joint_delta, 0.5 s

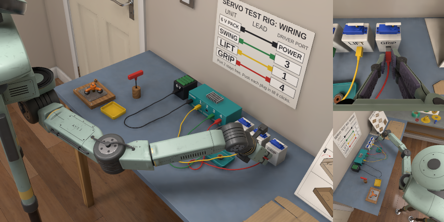R joints 72 87 -76 55 -78 63 -34, 859 -443 57, 67 14 -73, 21 -98 0, 13. Torso joints 587. Base. Camera 137 -1165 1013, 35 70 -62, 90 -44 0

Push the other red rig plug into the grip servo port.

R474502500470499495493487 B500500500
